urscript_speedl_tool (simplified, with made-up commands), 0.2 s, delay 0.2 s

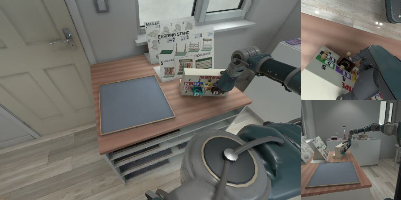R 380 469 552, 4 60 80, -3 80 -60, 59, tips 15 -4 124, 15 97 126, 6 44 74, -10 41 66, -21 39 59. Base. Head -50 48. Camera 1420, 0 74 67, 100 0 0

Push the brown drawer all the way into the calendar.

speedl(in_tool([0.000, 0.044, 0.022, 0.16, -0.01, 0.02]), a=5)
rq_move(97)
set_thumb([0.000, 0.000, 0.000])
set_index([0.000, 0.000, 0.000])
set_middle([0.000, 0.000, 0.000])
set_ring([0.000, 0.000, 0.000])
set_little([0.000, 0.000, 0.000])
set_base([0.000, 0.000, 0.00])
set_head([0.00, 0.00])
